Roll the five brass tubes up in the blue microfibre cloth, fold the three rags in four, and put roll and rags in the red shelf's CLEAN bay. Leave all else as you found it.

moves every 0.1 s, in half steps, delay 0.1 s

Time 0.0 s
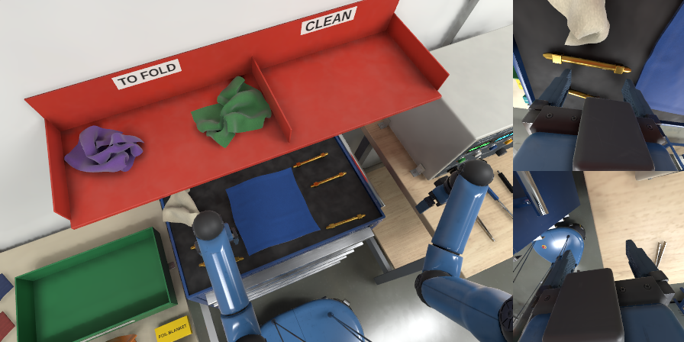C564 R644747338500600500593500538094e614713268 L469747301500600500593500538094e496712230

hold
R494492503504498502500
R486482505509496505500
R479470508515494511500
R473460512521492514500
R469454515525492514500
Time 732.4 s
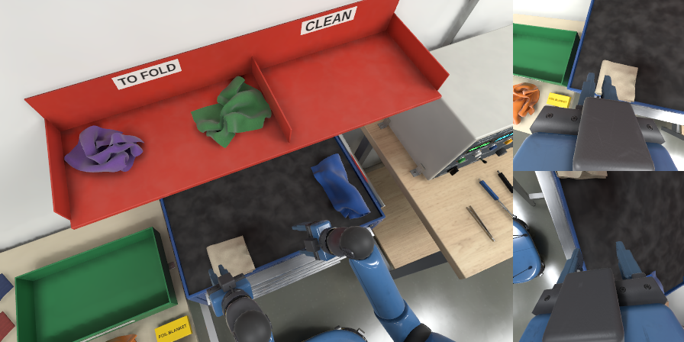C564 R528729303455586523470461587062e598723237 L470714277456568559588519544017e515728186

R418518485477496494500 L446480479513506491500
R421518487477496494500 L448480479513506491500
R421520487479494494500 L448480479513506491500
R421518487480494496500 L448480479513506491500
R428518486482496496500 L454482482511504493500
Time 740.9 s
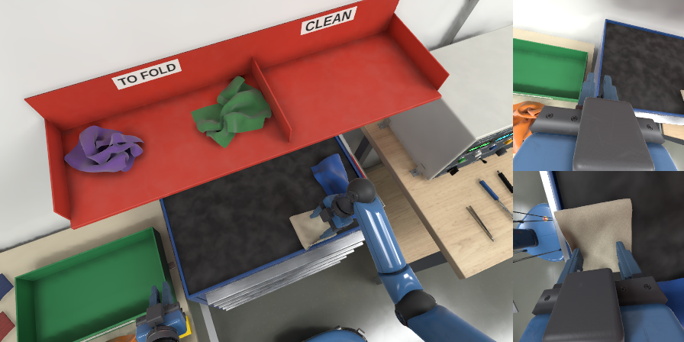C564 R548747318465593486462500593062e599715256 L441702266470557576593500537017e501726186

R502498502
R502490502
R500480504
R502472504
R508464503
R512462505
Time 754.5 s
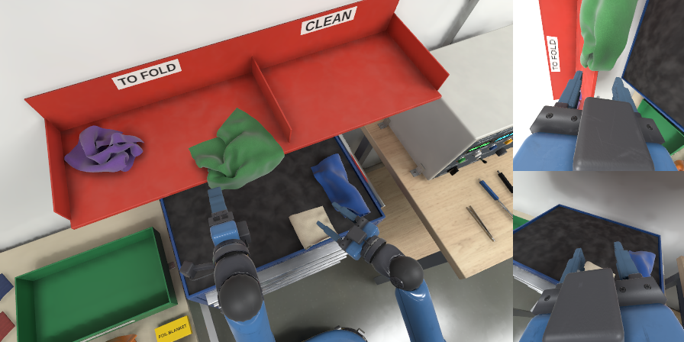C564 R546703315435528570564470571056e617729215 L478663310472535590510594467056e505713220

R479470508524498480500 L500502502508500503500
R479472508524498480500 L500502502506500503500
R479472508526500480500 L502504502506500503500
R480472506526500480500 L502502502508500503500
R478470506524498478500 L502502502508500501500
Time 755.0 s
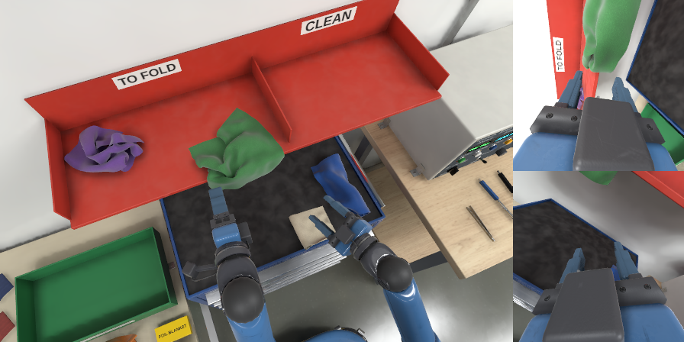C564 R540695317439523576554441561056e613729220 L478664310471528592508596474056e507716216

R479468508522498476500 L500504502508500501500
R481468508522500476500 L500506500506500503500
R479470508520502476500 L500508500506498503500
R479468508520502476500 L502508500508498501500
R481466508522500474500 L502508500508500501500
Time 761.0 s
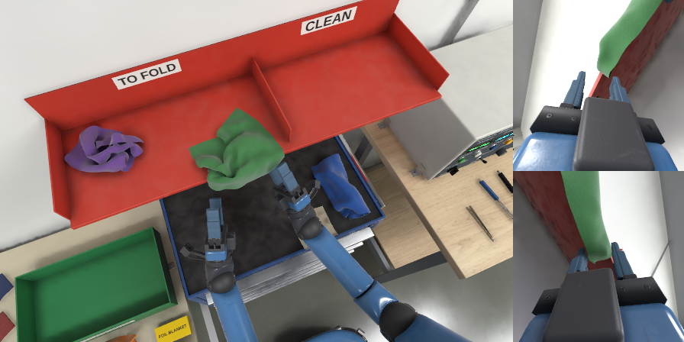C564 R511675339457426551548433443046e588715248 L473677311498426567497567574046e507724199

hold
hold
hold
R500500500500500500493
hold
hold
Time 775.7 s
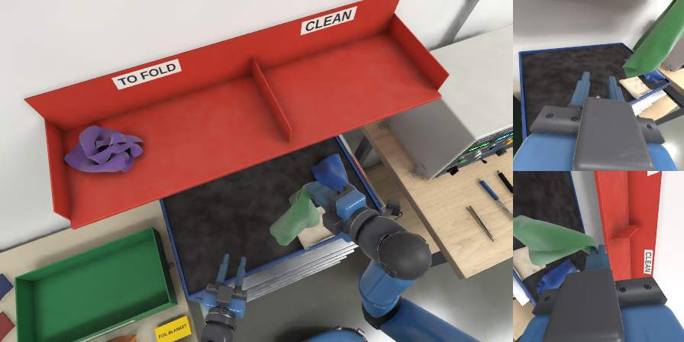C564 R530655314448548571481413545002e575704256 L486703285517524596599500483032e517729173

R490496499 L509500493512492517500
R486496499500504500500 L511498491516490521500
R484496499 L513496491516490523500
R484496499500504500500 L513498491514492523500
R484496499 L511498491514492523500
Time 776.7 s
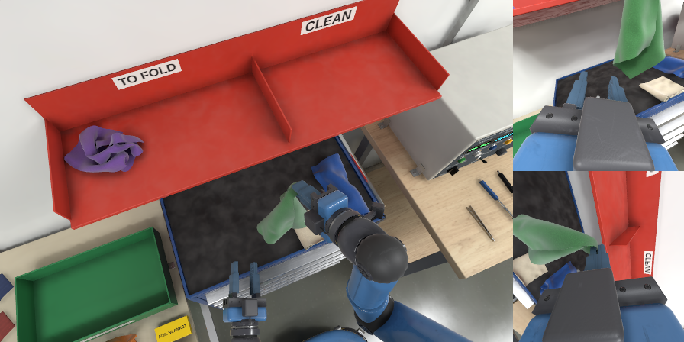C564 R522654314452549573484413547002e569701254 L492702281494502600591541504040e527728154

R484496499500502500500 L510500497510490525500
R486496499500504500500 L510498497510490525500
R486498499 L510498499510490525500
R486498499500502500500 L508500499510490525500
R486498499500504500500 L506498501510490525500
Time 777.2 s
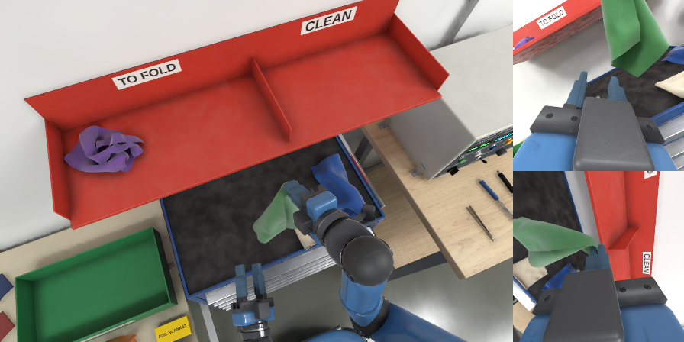C564 R517653314455548575485413547002e566699252 L494702281486490598577561518040e526726149

R484496499 L506498503510488525500
R484496499500502500500 L506498503510488523500
R488498499500502500500 L506498501507492515500
R492498501 L504498500503498508500
R498498500 L502498500
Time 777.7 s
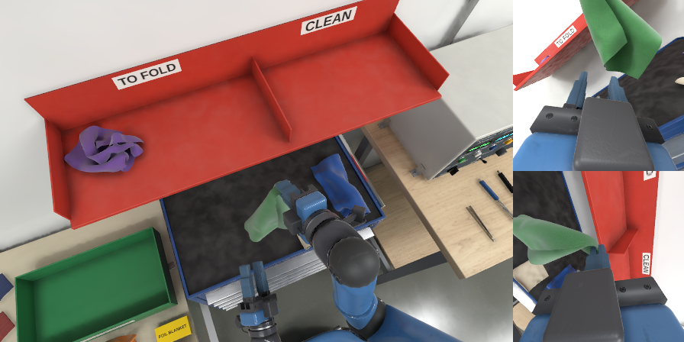C564 R513653313457549576486413548002e563698251 L496702281480477595560574531040e524726148

hold
L500498500500500500500
R498500500 L502498502502498504500
R496500500498502500500 L502500502505496508500
R496498498 L502500502503494508500
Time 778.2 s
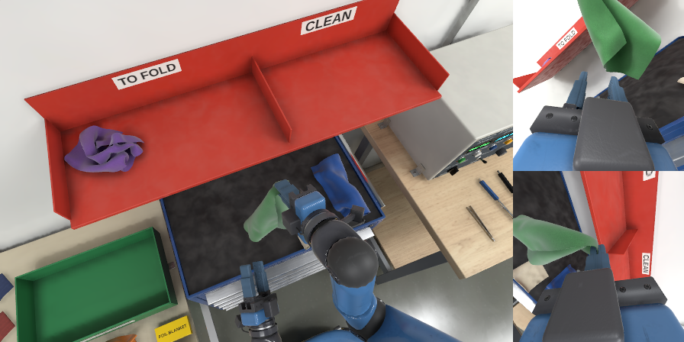C564 R513653314457548576486413547002e563698251 L496702281480476595558575531040e524726148

R496498498 L502500502503494510500
R496498500 L502500502503492510500
R498498500 L502500502503492508500
R498498500500502500500 L504500502503494508500
R492498499 L504498504505492514500
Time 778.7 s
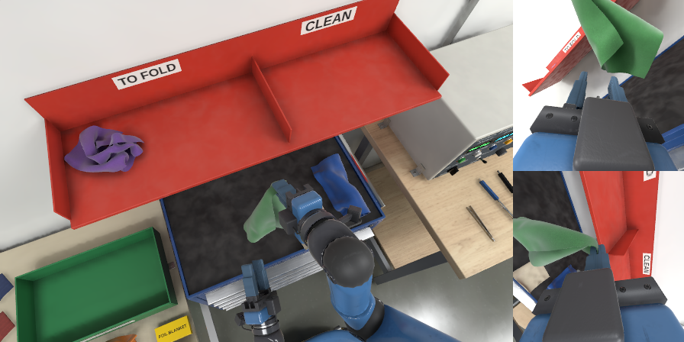C564 R511652314458549576486413548002e562697251 L496702282477471593549579537040e523727149

R488496499502502500500 L503498506508488521500
R486496499 L505498508510486523500
R486498499500504500500 L505498508510484523500
R486498499 L505498508510484523500
R488498499 L503498510510484523500
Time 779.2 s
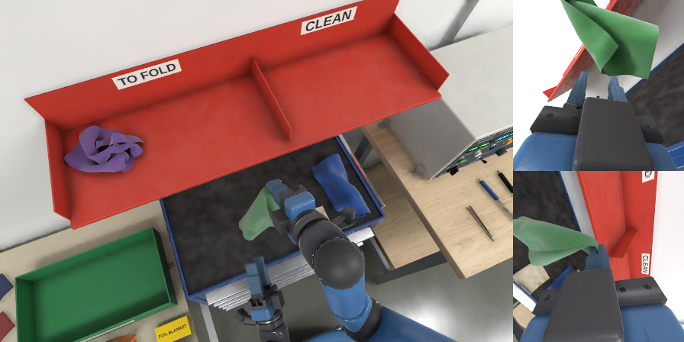C564 R508652313460549578488413548002e560696250 L498702283473459587529583548040e521727153

R488498501500502500500 L503498510510484521500
R488496501500504502500 L505498510510482521500
R486496499 L503498510510482521500
R486498499500502500500 L503498512510482521500
R488498499500504500500 L503500512508480519500
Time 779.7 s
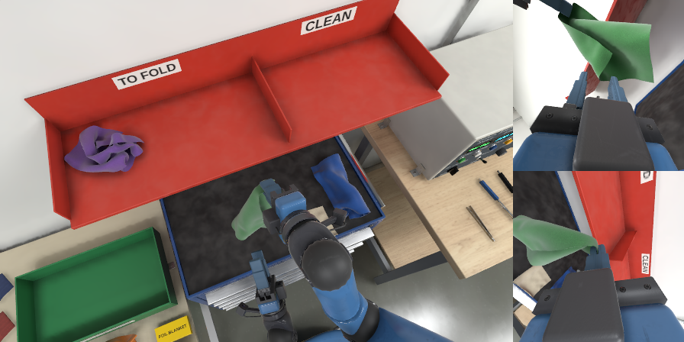C564 R505651314461548578489413548002e558694249 L498701286470445578503581558040e520729161

R488496499 L501498512508480519500
R488496499500502500500 L501498510510480519500
R488498499500502500500 L503498510510480519500
R490498499500502500500 L503498510507484515500
R492496499500502500500 L503498508505488512500
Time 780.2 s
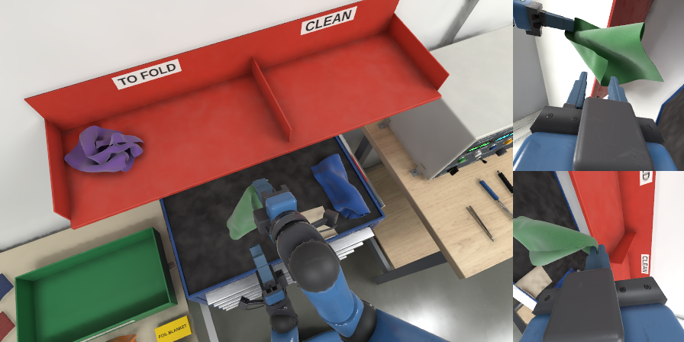C564 R501651314463548579490413549002e556692248 L499701289467433566476574563040e520729171

L502500504503492508500
L500500500
hold
L500498500
hold
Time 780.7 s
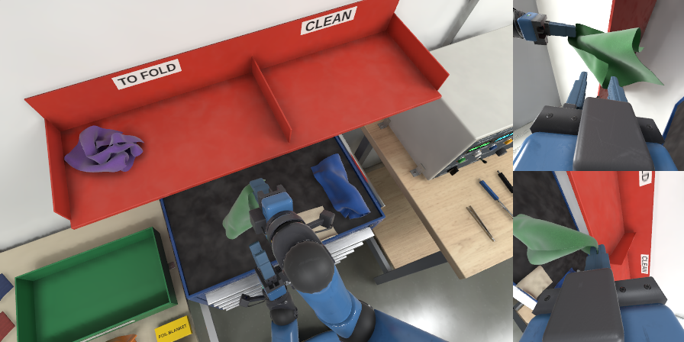C564 R500650313464548580491413549002e555691247 L499701290468429563467571563040e519729175

hold
hold
R500500500
hold
hold
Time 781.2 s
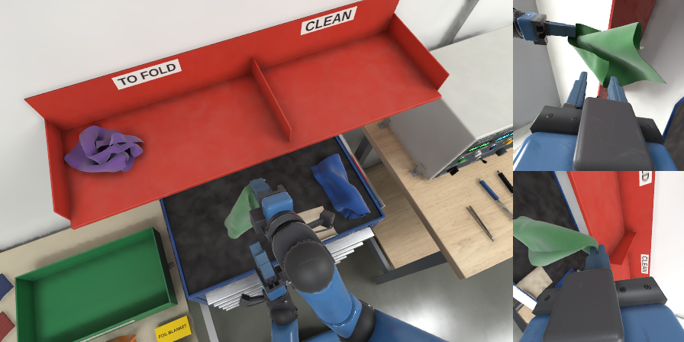C564 R500650314464548580491413549002e555691247 L499701290467429563467571563040e519729175

hold
hold
hold
hold
hold
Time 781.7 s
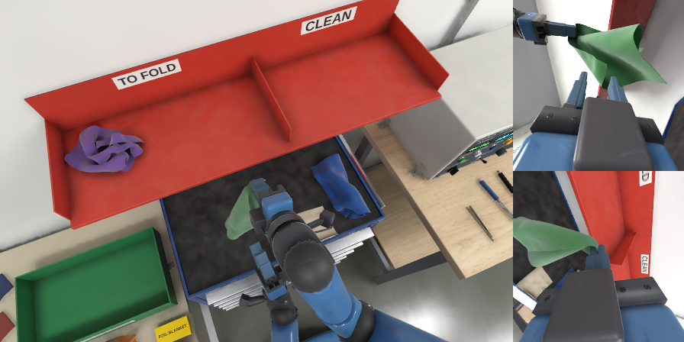C564 R500650314464548580491413549002e555691247 L499701290468429563467571563040e519729175

hold
hold
hold
hold
hold
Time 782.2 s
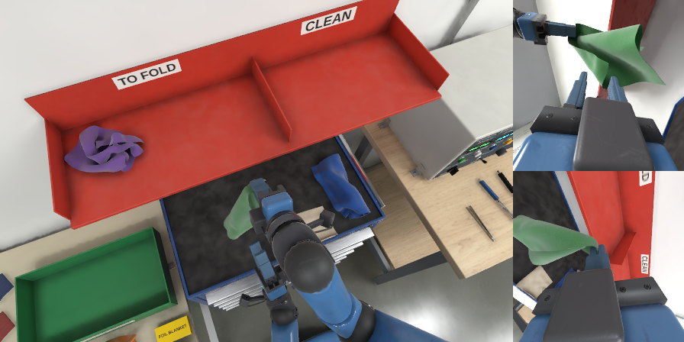C564 R500650313464548580491413549002e555691247 L499701290468429563467571563040e519729175

hold
hold
hold
hold
hold
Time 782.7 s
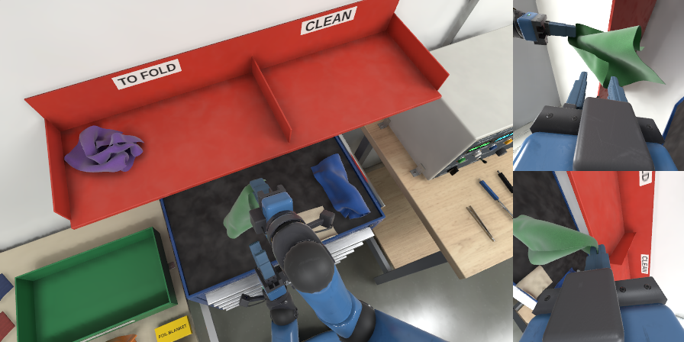C564 R500650314464548580491413549002e555691247 L499701290467429563467571563040e519729175

hold
hold
hold
hold
hold
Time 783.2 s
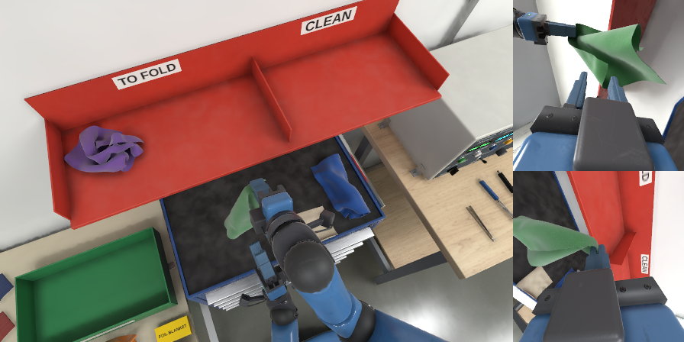C564 R500650314464548580491413549002e555691247 L499701290467429563467571563040e519729175

hold
hold
hold
hold
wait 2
L497496506
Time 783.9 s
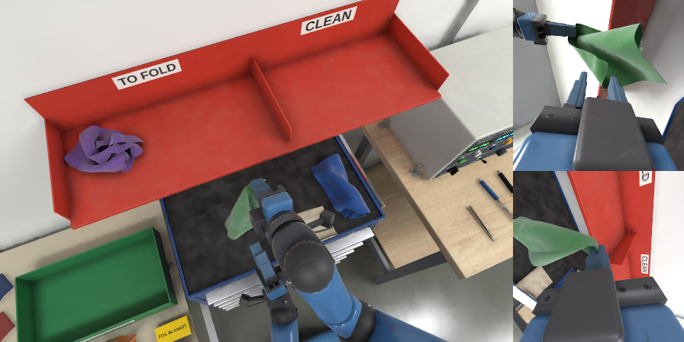C564 R500650314464548580491413549002e555691247 L499701290467429563467571563040e519729175

L491492515
L488488525
L489486529
L487484529
L487484529
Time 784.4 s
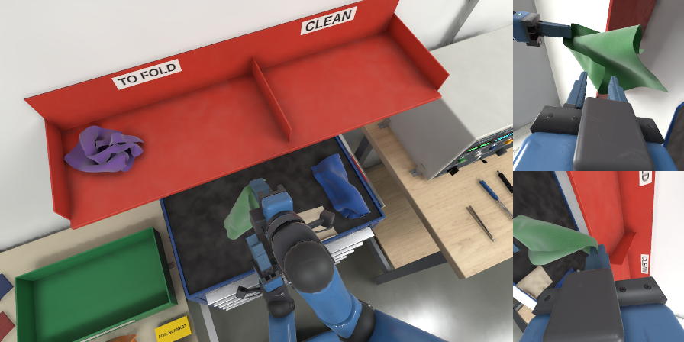C564 R500650314464548580491413549002e555691247 L497698296468429563467570563040e519729179

L488482525
L491480517
L495476510
L498476504
L500480502
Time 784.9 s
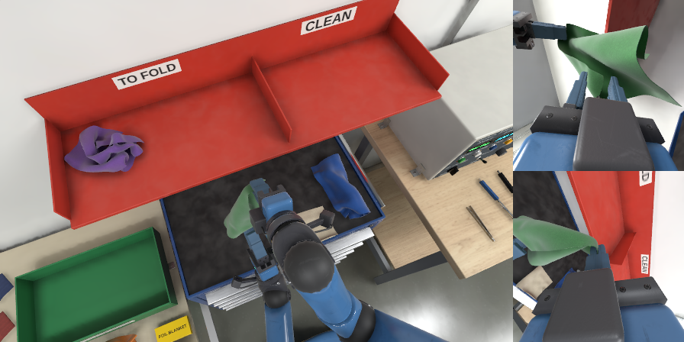C564 R500650314464548580491413549002e555691247 L494692302468429563467571563040e519728185

L500484500
hold
L500498500
hold
hold
hold
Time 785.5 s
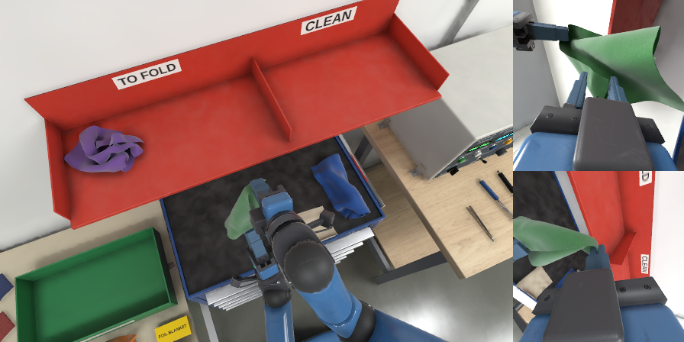C564 R500650314464548580491413549002e555691247 L494690302467429563467571563040e519728185

hold
L500500500502500500493
hold
hold
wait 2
L500498498500500500493
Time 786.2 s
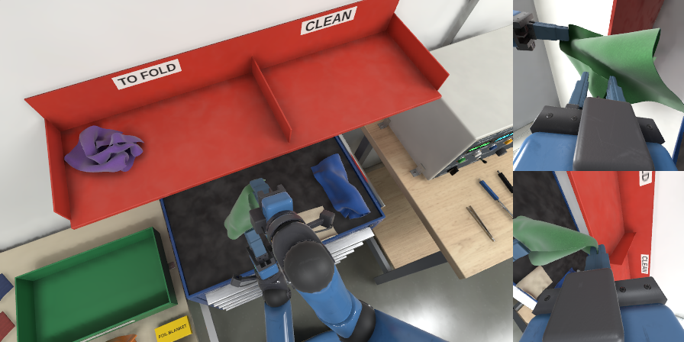C564 R500650314464548580491413549002e555691247 L494690302467429562467570563033e518728186

hold
L500500500500500500493
hold
L500498500500500500493
hold
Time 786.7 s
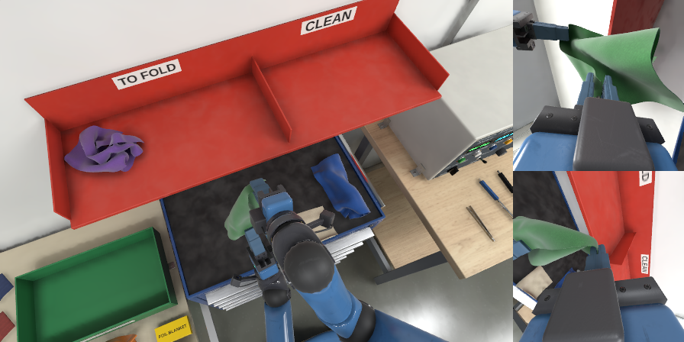C564 R500650313464548580491413549002e555691247 L494690302467429562468570563019e518728186

L502500498500500500495
hold
L500500500500500500497
hold
hold
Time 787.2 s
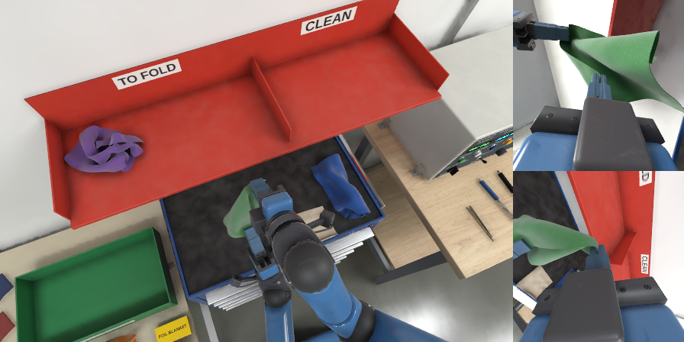C564 R500650313464548580491413549002e555691247 L494690302467429562468570563002e518728185

hold
hold
hold
hold
hold
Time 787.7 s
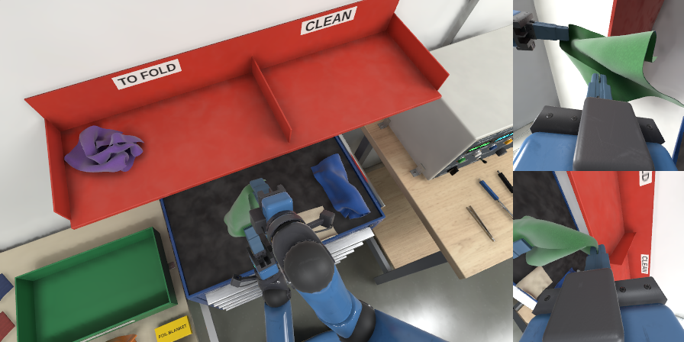C564 R500650314464548580491413549002e555691247 L494690302467429562468570563002e518728186

hold
hold
hold
hold
hold
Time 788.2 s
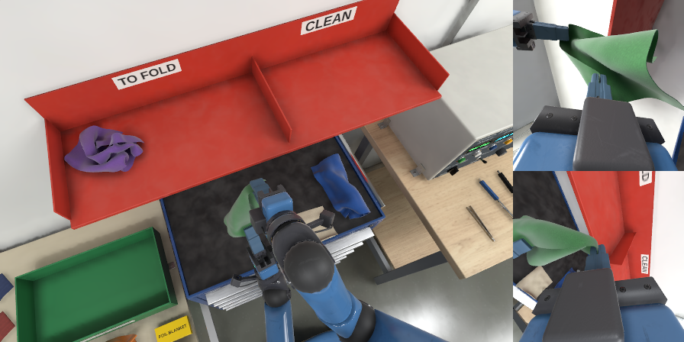C564 R500650314464548580491413549002e555691247 L494690302467429562468570563002e518728186

hold
hold
R500500496 L493498495495504494500
R499498492498498500500 L485496487491506491500
R499498488 L478494480487510487500
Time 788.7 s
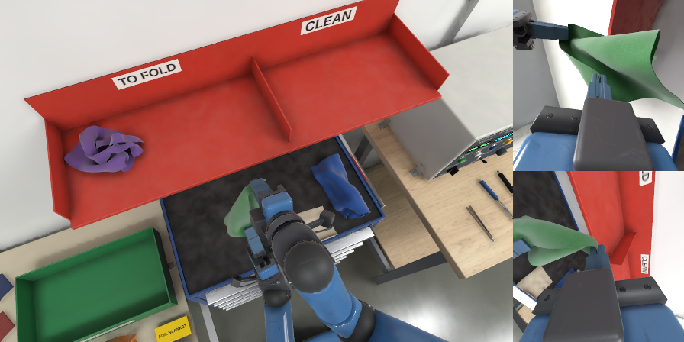C564 R500650313464548580491413549002e555691247 L493690301467430564470572563002e519728184

R499498486498496500500 L474494476482512483500
R499500484498496498500 L472494474482512483500
R501500484498496498500 L472492474482514483500
R499502484496496500500 L470492475482514482500
R498504482496496500500 L467492473482514482500
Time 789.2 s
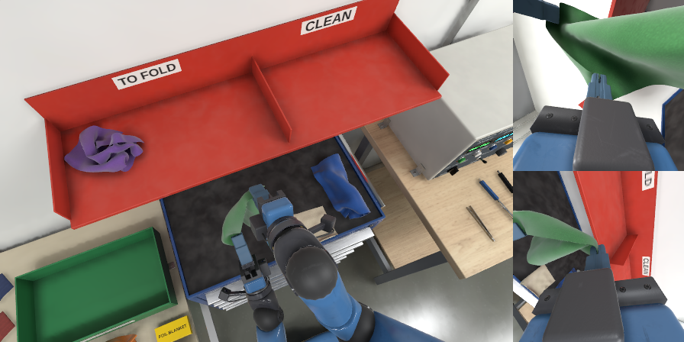C564 R500650310462550578489414550002e554691246 L486688295466446577487584553002e519729172

R498504482498496500500 L467492471484514483500
R498504482498496500500 L465492471484514483500
R498508480498496500500 L463492471482514483500
R498510478496496500500 L463492469483514485500
R498514478496496500500 L461492469483516485500
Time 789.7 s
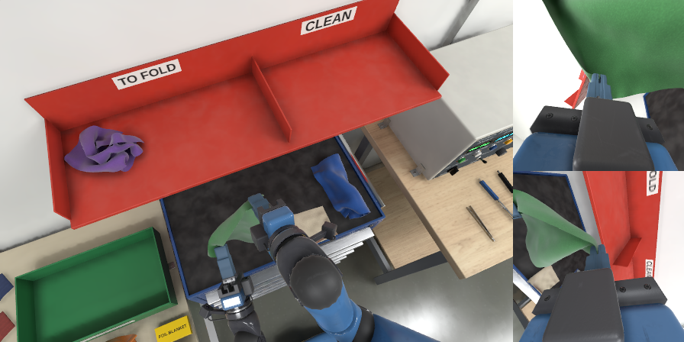C564 R499652305459552575487415552002e555693244 L477686288470465589509592539002e522729164

R496516478496494498500 L459494470483516485500
R496520476 L459494470483518487500
R496522474498496500500 L461494469483518489500
R496524474496494500500 L461492469483518491500
R494526474496494500500 L463494471483520493500
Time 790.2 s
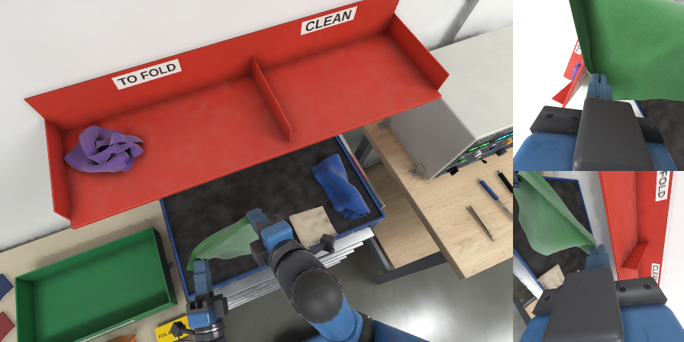C564 R498657298456555571484417554002e556697241 L466684279483483597525595521002e522729167

R494528476496496500500 L465496473484522495500
R494530476498496498500 L468498475484522497500
R494528478498496498500 L470496477482522500500
R494526478498496500500 L472498478482524500500
R494526480498496500500 L474498482484524501500
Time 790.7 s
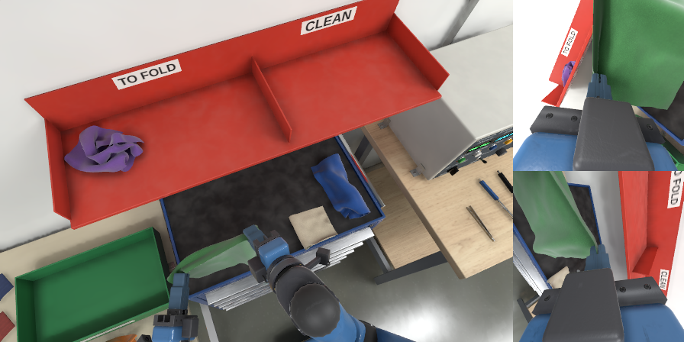C564 R496665291453557567481419555002e559702237 L457682271503499600531595500002e510728177

R494526480498496500500 L476498484484524501500
R494524482498498500500 L481498486484522501500
R495524484498498500500 L481498486484522501500
R495522484498498500500 L481500488486524499500
R495522484498498498500 L483500487486524499500
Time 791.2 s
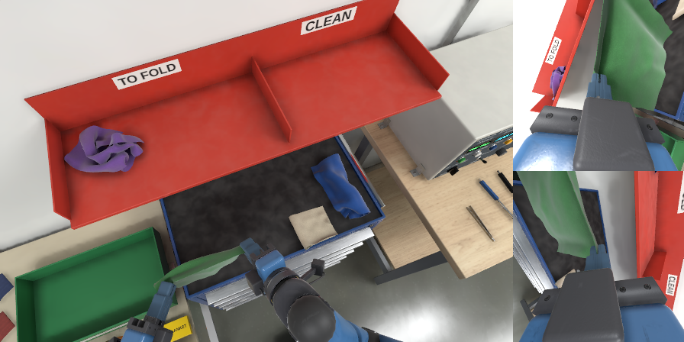C564 R494673286450558565479420556002e563706233 L451681266526513596527594479002e492724183

R495522486498498498500 L485498489486524499500
R495520486498498500500 L485498491484524497500
R497520486498498500500 L485498491486524497500
R497518488 L487498491488522497500
R497514490500498500500 L489498493488518497500
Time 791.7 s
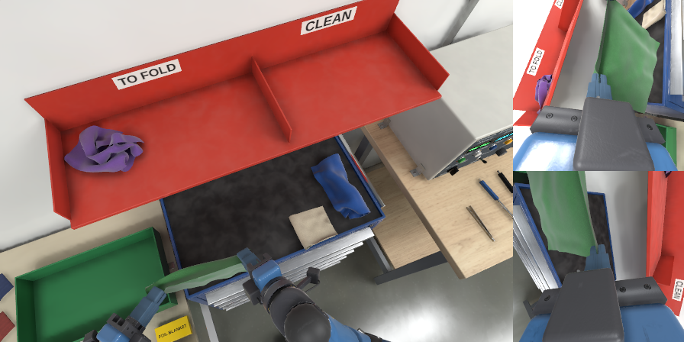C564 R492679282449559562478421557002e565709230 L447681262548524584522590461002e476716188

R497512492 L492498497490514499500
R500506496 L496500500
R502502500498500498500
hold
hold
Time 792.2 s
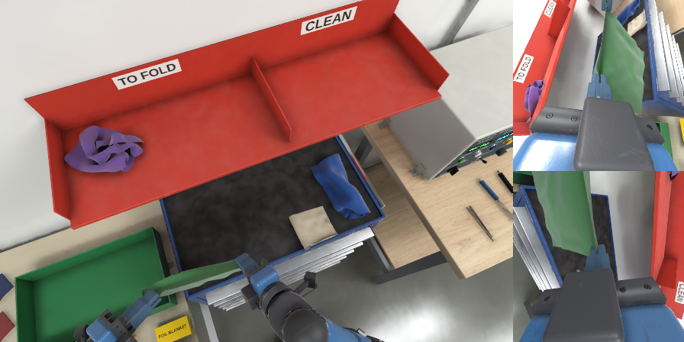C564 R491681280448560561477421557002e566710229 L445681261557529577518586453002e470712191

hold
hold
hold
hold
hold
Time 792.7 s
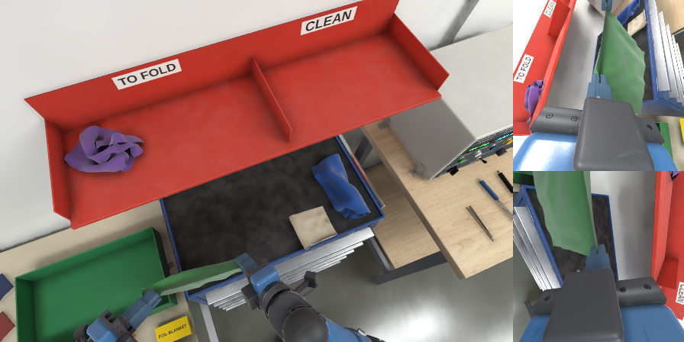C564 R491681280449560561476422557002e566710229 L445681261557529577518586453002e470712191

hold
hold
hold
hold
hold
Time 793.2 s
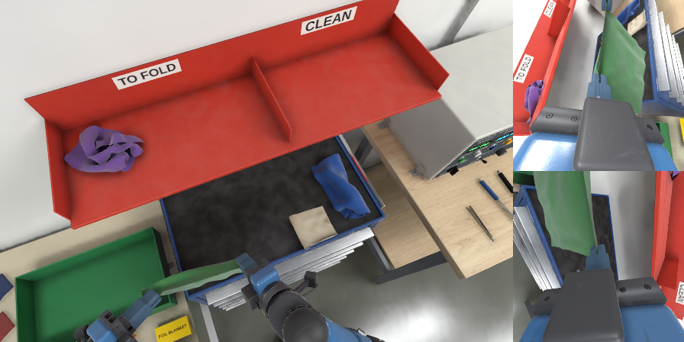C564 R491681280449560561476422557002e566710229 L445681261557529577518586453002e470712191

hold
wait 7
R506502497 L504502500
R511504493 L508504495502498500500
R515508489 L511508491504498502500
R519510484498500498500 L515510489504496504500
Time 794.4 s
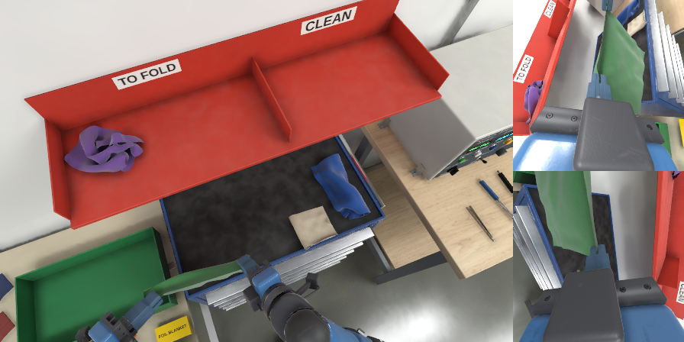C564 R492682279449560561476422557002e567711228 L446682260557529577518587454002e471713190

R521510484 L515512487504496504500
R519512484498502498500 L515512487504496502500
R519512486498502498500 L515514489504496502500
R517514486 L513516489504496504500
R513520489496500498500 L509520491
